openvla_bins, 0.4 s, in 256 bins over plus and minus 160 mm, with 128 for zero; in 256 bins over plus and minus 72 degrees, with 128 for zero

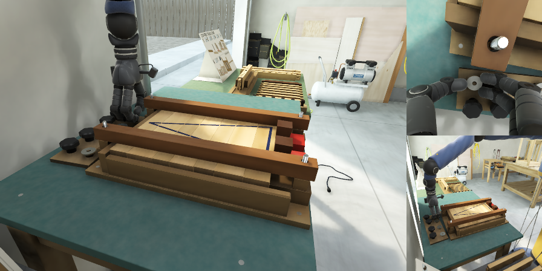R -214 -55 726, -2 89 45, -19 44 -88, 22, tips 0 -25 158, 15 20 160, -15 19 160. Base. Camera 310, 1 -89 -46

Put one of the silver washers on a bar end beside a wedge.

128 127 127 128 128 128 26 128 128 128 128 127 128 128 127 127 128 128 128
